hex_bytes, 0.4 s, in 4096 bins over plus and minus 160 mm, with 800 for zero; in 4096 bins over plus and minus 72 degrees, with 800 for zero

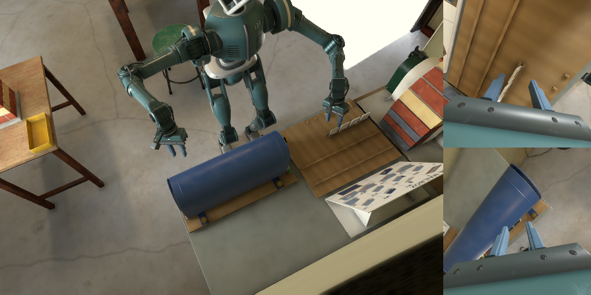R -255 956 504, 12 96 -26, -98 16 14, 36. L 447 1164 754, 10 96 -27, -65 27 71, 52. Base. Camera 2023, -8 87 48, 100 9 0

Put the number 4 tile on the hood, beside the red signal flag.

800800800800800800ACA7B47AB8317DE7CD35687D800800800
